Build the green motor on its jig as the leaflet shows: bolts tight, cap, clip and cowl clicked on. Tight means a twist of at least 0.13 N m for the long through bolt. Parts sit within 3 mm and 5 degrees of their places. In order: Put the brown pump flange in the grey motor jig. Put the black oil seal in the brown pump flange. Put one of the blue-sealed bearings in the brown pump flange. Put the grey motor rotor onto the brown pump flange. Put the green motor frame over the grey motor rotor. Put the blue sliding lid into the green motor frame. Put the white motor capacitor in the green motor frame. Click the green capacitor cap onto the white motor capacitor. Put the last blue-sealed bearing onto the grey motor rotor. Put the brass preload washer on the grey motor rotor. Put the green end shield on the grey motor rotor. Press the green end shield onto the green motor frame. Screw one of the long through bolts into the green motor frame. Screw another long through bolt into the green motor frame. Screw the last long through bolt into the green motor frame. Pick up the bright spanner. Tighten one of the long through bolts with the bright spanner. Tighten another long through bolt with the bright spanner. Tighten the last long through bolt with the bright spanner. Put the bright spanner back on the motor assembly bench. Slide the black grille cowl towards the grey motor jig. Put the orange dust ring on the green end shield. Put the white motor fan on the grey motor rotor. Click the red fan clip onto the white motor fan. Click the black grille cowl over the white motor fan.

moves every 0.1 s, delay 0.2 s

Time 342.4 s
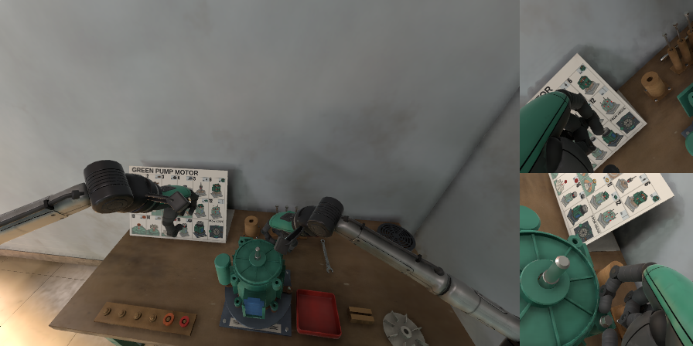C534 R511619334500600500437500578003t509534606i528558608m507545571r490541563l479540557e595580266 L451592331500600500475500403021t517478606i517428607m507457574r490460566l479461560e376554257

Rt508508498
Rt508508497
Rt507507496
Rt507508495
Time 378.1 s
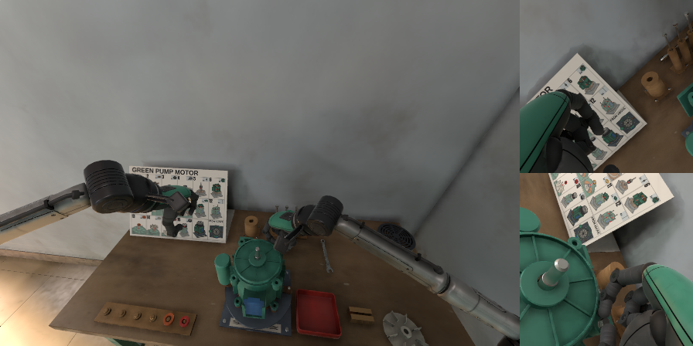C534 R511619334500600500437500577000t515537606i522556609m507545571r490541563l479540557e595580267 L451592331500600500475500403021t517478606i517428607m507457574r490460566l479461560e376554257

hold
Rt502509495i499490493
Rt500505497i499495495
Rt498499499i501502498
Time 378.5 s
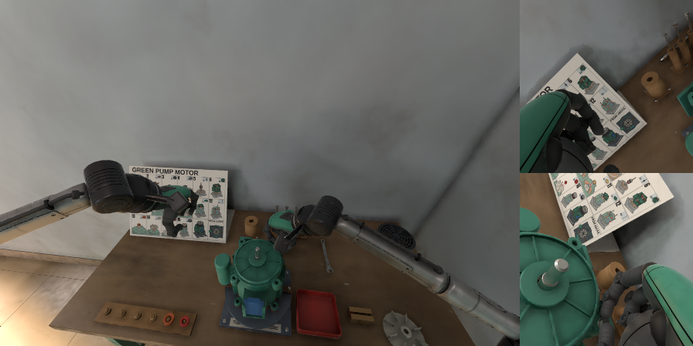C534 R511619334500600500437500577000t516537606i522556609m507545571r490541563l479540557e595580266 L451592331500600500475500403021t517478606i517428607m507457574r490460566l479461560e376554257

Rt497496500i501505499
Rt499496501
Rt501497501i499503501
Rt503498500i497501500
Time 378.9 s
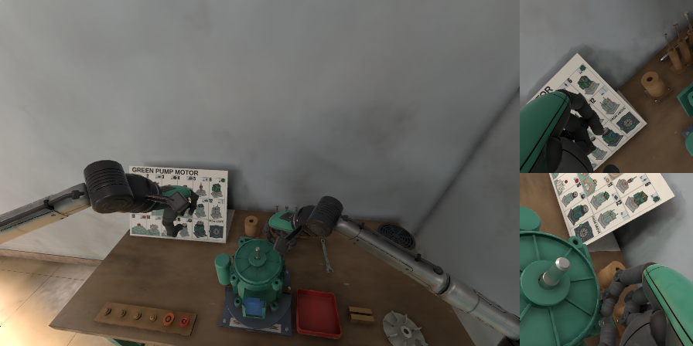C534 R511619334500600500437500578002t514535605i523559607m507545571r490541563l479540557e595580266 L451592331500600500475500403021t517478606i517428607m507457574r490460566l479461560e376554257

Rt504499500i497501500
Rt499500500i500501500
Rt500499501i498502500m500499503r500500502l500499501
Rt501498501m499499504r500499503l500500502
